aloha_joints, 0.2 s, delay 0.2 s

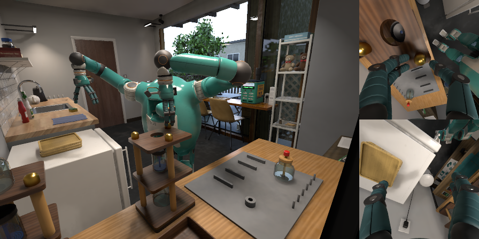R joints 74 127 -43 123 126 -99 -65, 249 -421 1157, 0 -1 -100, 0 100 -1, 126, tips 0 -75 146, 12 74 147, -12 74 147. L joints 104 64 -64 110 -70 100 -77, 400 155 1114, 0 1 -100, -86 -52 0, 41, tips 0 30 146, 12 -28 146, -12 -28 147. Torso joints 479. Base. Camera 1029 420 1315, -91 -31 -28, -31 95 -5
[1.808, 1.114, -1.120, 1.914, -1.227, 1.751, -1.349, 0.32, 0.000, 0.030, 0.146, 0.012, -0.028, 0.146, -0.012, -0.028, 0.147, 1.296, 2.208, -0.747, 2.138, 2.194, -1.722, -1.128, 1.00, 0.000, -0.075, 0.146, 0.012, 0.074, 0.147, -0.012, 0.074, 0.147, 0.479, 0.000, 0.000, 0.000]

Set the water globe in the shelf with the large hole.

[1.901, 1.117, -1.124, 1.848, -1.156, 1.805, -1.243, 0.32, 0.000, 0.030, 0.146, 0.012, -0.028, 0.146, -0.012, -0.028, 0.147, 1.296, 2.207, -0.746, 2.138, 2.194, -1.722, -1.127, 1.00, 0.000, -0.075, 0.146, 0.012, 0.074, 0.147, -0.012, 0.074, 0.147, 0.479, 0.000, 0.000, 0.000]
